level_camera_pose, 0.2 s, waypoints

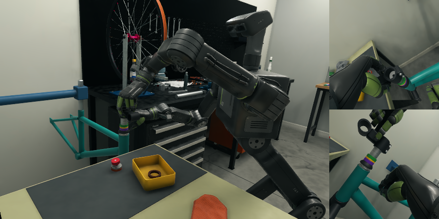R -156 397 984, -61 69 -38, -60 -72 -36, 0, tips 14 41 124, 21 51 126, 4 50 125, -12 51 122, -28 53 109. L -135 285 877, -3 100 2, 71 1 70, 23, tips 14 -28 124, 23 -66 125, 6 -66 125, -10 -43 56, -22 -41 51. Base. Camera 414, 2 28 96, 100 -6 0
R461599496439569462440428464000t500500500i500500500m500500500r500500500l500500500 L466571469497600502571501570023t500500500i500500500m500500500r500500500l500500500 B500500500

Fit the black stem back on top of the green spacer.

Rt500502499i499497499m500499500l500501500 L466575469497600502571501570009t501485495i499508498m500508497l501501501
